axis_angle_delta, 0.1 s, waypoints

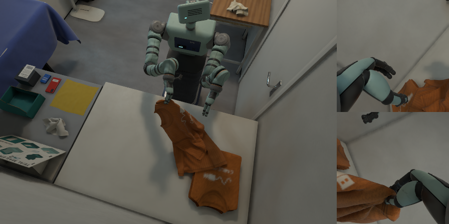R 672 -9 352, 59 -12 -80, 78 34 52, 1, tips 10 30 105, 18 42 106, 3 45 106. L 673 211 362, 39 -1 -92, -91 12 -39, 50, tips 13 -8 105, 18 -71 105, 3 -70 105. Base. Camera 1160 122 1315, -41 -10 -91, -25 97 1

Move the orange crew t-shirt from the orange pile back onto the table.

right position: -0.1 -0.3 0.0; rotation: 0.04 -0.31 0.95 0.3; gripper: 0.0; thumb: 0.9 4.5 -2.9; index: -0.4 -2.9 -1.9; middle: 0.2 -1.7 -1.1
left position: 0.0 -0.3 0.1; rotation: -0.06 -0.99 0.16 0.7; gripper: 4.9; thumb: 0.0 0.0 0.0; index: 0.0 0.0 0.0; middle: 0.0 0.0 0.0
base: -0.8 -8.2 -2.0
